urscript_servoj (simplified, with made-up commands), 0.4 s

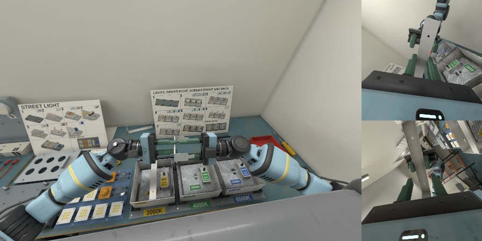R joints 35 47 -45 117 131 -36 43, 367 -53 262, 9 100 1, -50 5 -86, 46. L joints 47 32 -54 101 -50 44 -139, 395 -24 245, -8 -100 0, -50 4 -87, 26. Torso joints 507. Base. Head -8 42. Camera 111 -11 639, 74 -10 -67, -14 -99 0
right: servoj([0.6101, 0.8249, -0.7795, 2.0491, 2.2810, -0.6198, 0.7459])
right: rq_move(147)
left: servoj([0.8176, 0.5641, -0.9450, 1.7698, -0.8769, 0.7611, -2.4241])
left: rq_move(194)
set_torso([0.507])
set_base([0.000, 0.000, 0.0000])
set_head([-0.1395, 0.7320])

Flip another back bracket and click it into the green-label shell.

right: servoj([0.6209, 0.9538, -0.7246, 2.0303, 2.2870, -0.8594, 0.6752])
left: servoj([1.0202, 0.6191, -1.1146, 1.8203, -1.0828, 0.7765, -2.2103])
left: rq_move(254)
set_base([0.000, 0.000, 0.0001])
set_head([-0.1414, 0.7299])
